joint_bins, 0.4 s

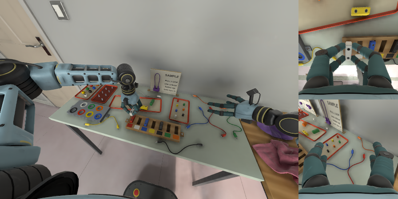R joints 3 66 0 120 82 -44 77, 533 -250 153, 70 54 -47, 61 -79 0, 112, tips 19 -66 131, 19 66 131, -19 66 131, -19 -66 131. L joints 110 49 -112 111 -80 79 -37, 445 185 86, 1 0 -100, -9 -100 0, 11, tips 19 14 130, 19 -13 130, -19 -14 131, -19 13 131. Torso joints 591. Base. Camera 130 18 514, 69 16 -71, 22 -97 0

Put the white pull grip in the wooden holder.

128 128 128 128 128 128 128 255 128 128 128 128 128 128 128 128 128 128 128 128 118 114 127 132 121 119 150 0 128 128 128 128 128 128 128 128 128 128 128 128 128 128 128 128
